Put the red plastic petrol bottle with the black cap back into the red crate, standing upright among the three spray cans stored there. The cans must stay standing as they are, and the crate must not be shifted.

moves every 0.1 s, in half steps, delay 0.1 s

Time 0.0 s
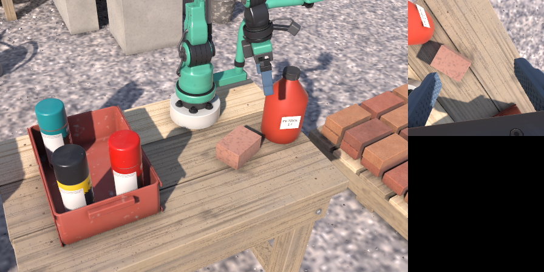C541 R539624439523597496505495400076

hold
R508502518499502498500
R522504547498506497500
R534504573496510493500
R542504591496514489500
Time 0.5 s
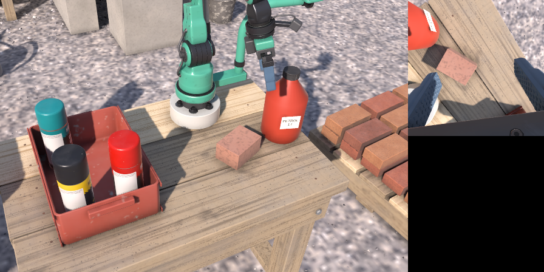C541 R542625445525597495502494400076

R544504599498516485500
R545504601502514483500
R547510600505510481500
R548520599507506480500
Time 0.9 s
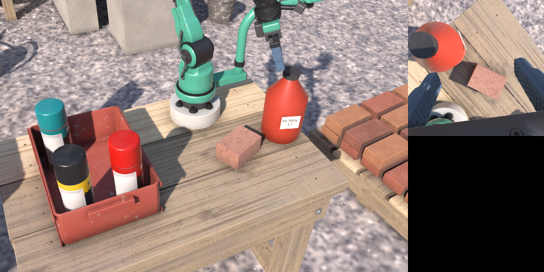C541 R551626466534593491492493401076

R545530580508504482500
R536540553507504484500
R526536529506502490500
hold
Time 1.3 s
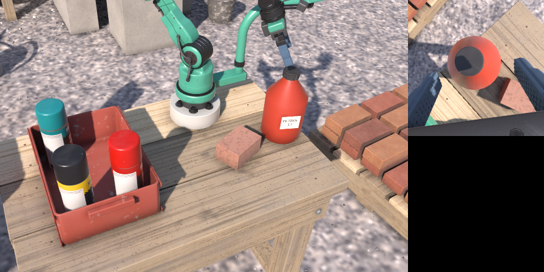C541 R560633481545589494488499401076

hold
R500504500
R507524501
R514544501
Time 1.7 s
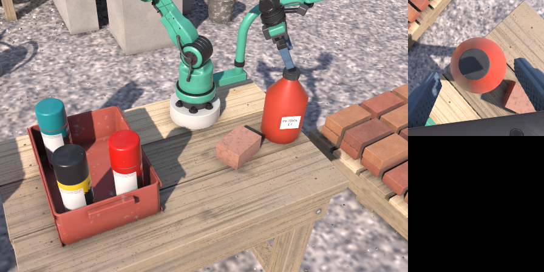C541 R561635481546589494488500401076

R517554502
R514550501500498500477
R513542499
R511528499500500500500
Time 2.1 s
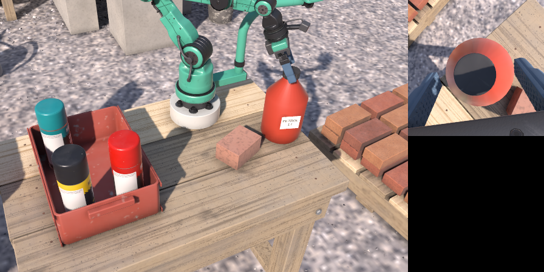C541 R564645481546589495489500401073

R506516499
hold
hold
R500500500500500500460
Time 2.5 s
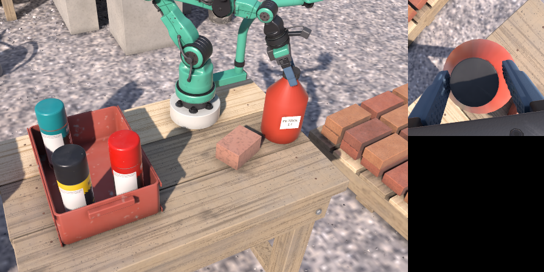C541 R565648481546589495488500401053

R500500500500500500460
R500500500500500500490
R500500500500500500490
R500500500500500500490
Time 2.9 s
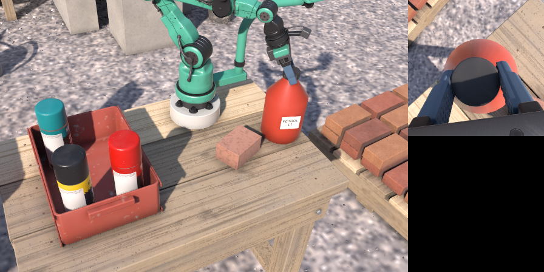C541 R565648481546589495488500401041

hold
hold
hold
hold
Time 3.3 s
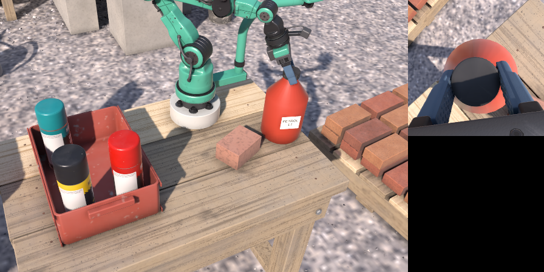C541 R565648481546589495488500401041

R496470497500502500500
R493436492500504500500
R483412482500510500500
R475410475500514500500
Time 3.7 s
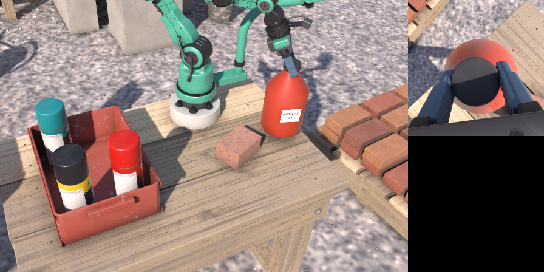C541 R564640480545589494486500401041

R480438481500512500500
hold
R500496500
hold
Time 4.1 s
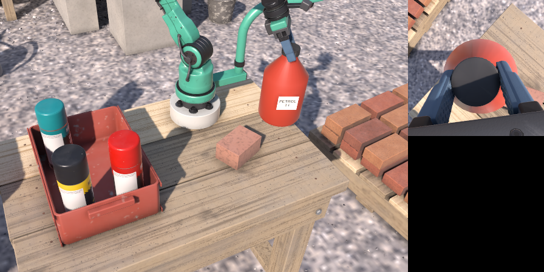C541 R561630477545589491480500402041

hold
R478474480500512500500
R453450462500526500500
R439446452500536500500
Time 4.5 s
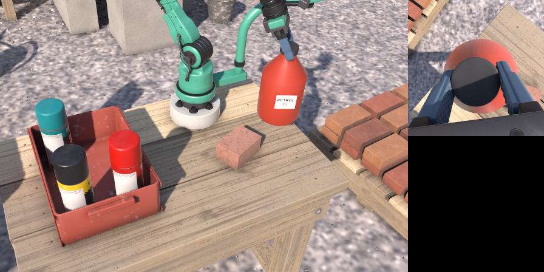C541 R558626475544589488474500403041

R436458455500538500500
R432468456500540500500
R434476459500540500500
R436484463500540500500
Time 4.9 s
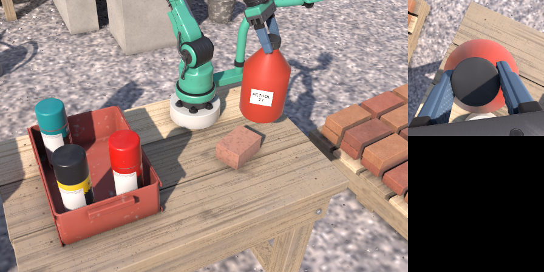C541 R545618465540589477449500414041

R436488467498540501500
R435490470498540501500
R434490473500540500500
R436494476500540500500
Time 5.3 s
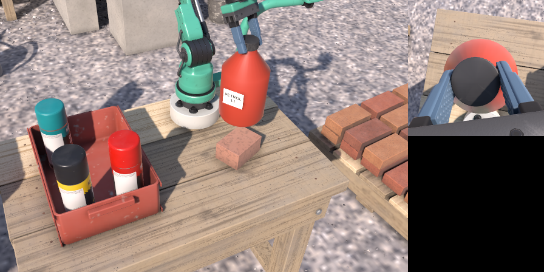C541 R531616458531589466427500432041

R437496478500540500500
R436496481500540500500
R436494481500540500500
R436494483500540500500
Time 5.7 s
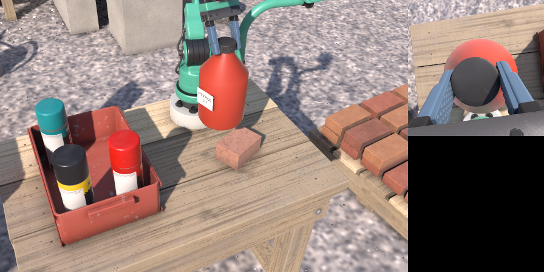C541 R518616454521589459410500456041

R435496486500540500500
R436496488500538500500
R433496487500538500500
R431496488500540500500
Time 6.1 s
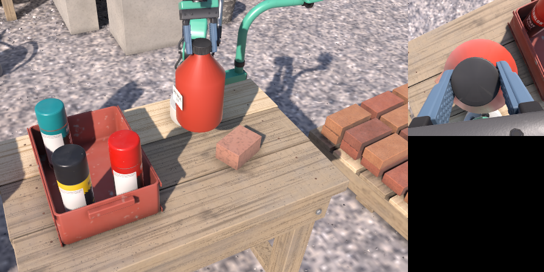C541 R504615451508589455401501483041

R431496491501540502500
R425494489501540502500
R421494487498538501500
R414494486498540501500
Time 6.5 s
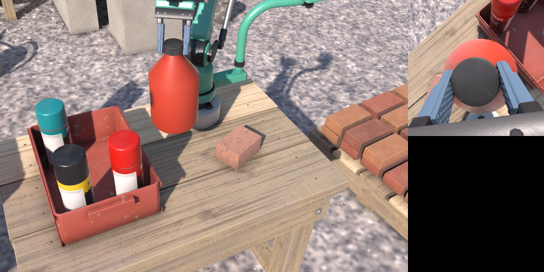C541 R489614448495589455401500512041

R411494483500540500500
R402496477500536500500
R393502468500534500500
R393512461501528502500
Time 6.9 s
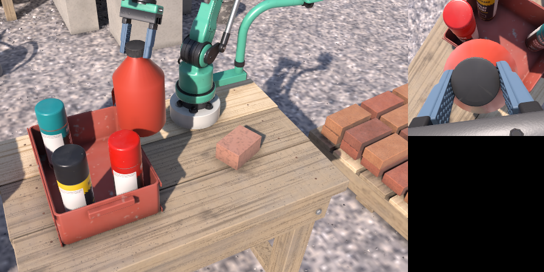C541 R469614444483589458408501538041

R403522453501522502500
R417542450498516501500
R432560448498510501500
R453574457
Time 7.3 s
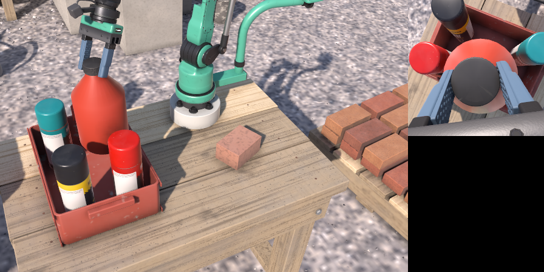C541 R450621434476589461415500552041

R472578470
R486574483
R495566491
R500554496
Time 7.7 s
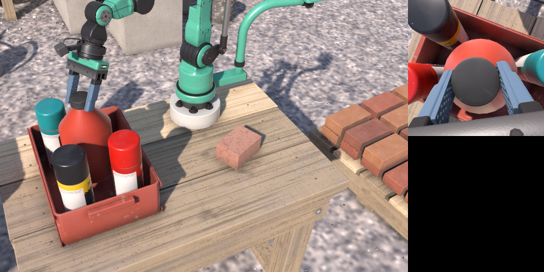C541 R444637429475589461415500553041

R501544497
R500534500
R501522502
R501510502
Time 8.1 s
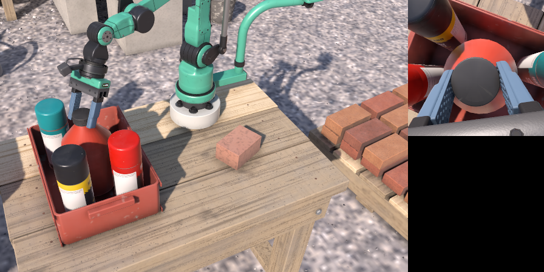C541 R444646428476589461415500553041

hold
hold
R499502498500502500513
hold
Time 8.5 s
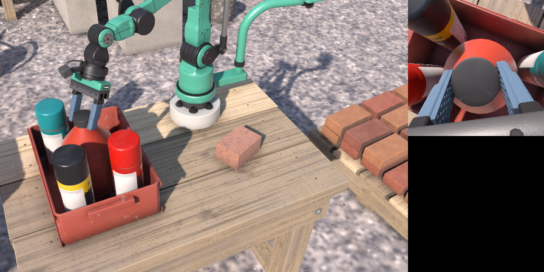C541 R444647428475589461415500553041

R500502500
hold
hold
hold
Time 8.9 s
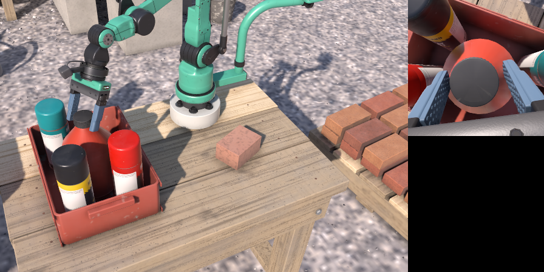C541 R444647428475589461415500553054

R505484504500500500522
R511456512502500499500
R521430525
R531412535503498498500
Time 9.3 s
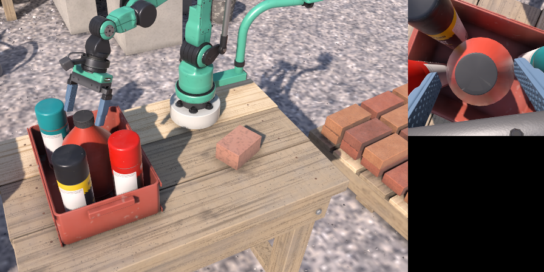C541 R445641430476589462415500553076

R537410541
R538416543503500498500
R531438535
R517470518
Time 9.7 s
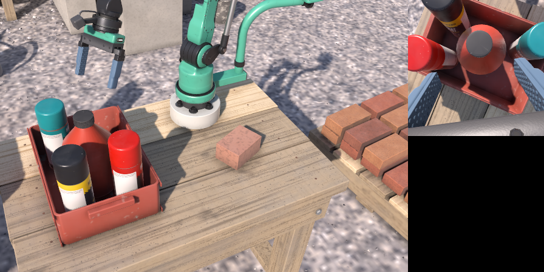C541 R453623439477590463415500553076

hold
hold
hold
hold
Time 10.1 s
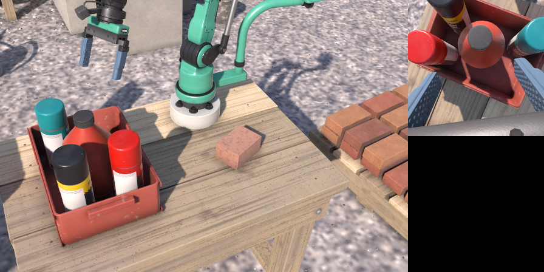C541 R454621440477590464415500553076

hold
hold
hold
hold
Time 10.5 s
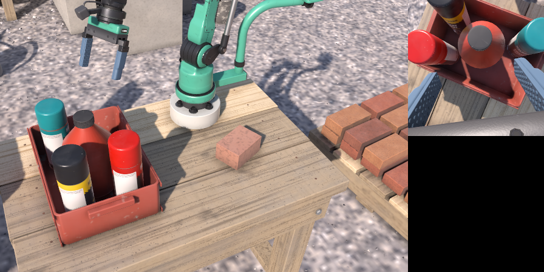C541 R454621440477590464415500553076

hold
hold
hold
hold
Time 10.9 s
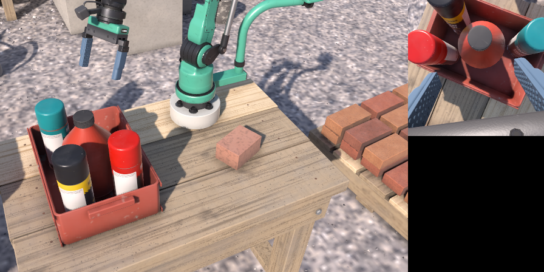C541 R454621440477590464415500553076

hold
hold
hold
hold
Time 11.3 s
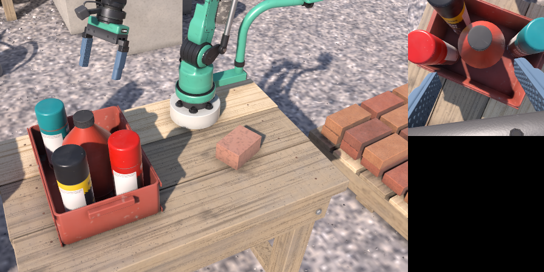C541 R454621440477590464415500553076

done
